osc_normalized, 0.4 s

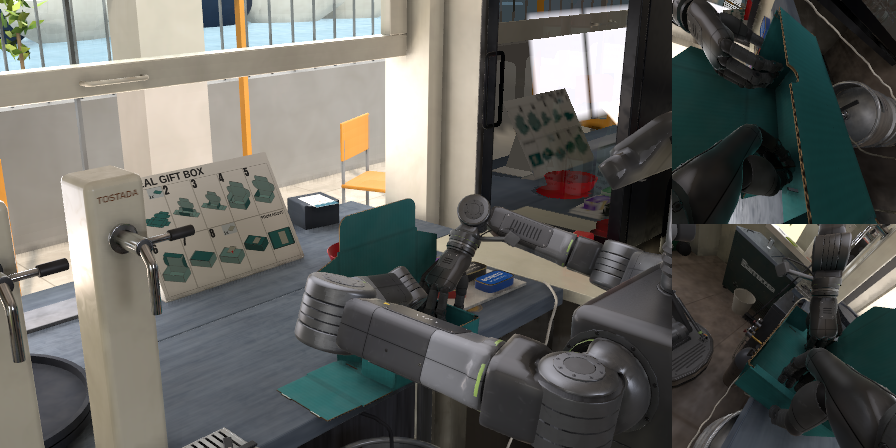R 540 -214 50, 0 0 -100, -5 100 0, 33, tips 15 23 124, 21 70 126, 4 71 125, -13 72 122, -28 73 109. L 579 -28 23, 43 26 -86, -47 88 3, 0, tips 12 -40 124, 23 -53 124, 3 -52 124, -10 -43 56, -22 -41 51. Base. Camera -378 930 729, 70 -64 -31, -68 -73 -2

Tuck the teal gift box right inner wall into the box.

[-0.008, -0.035, 0.236, 0.014, -0.009, -0.033, 0.30, 0.000, 0.000, 0.000, 0.000, 0.000, 0.000, 0.000, 0.000, 0.000, 0.000, 0.000, 0.000, 0.000, 0.000, 0.000, 0.000, 0.000, 0.000, 0.000, 0.000, 0.000, 1.00, 0.000, 0.000, 0.000, 0.000, 0.000, 0.000, 0.000, 0.000, 0.000, 0.000, 0.000, 0.000, 0.000, 0.000, 0.000, 0.000, 0.000, 0.000]
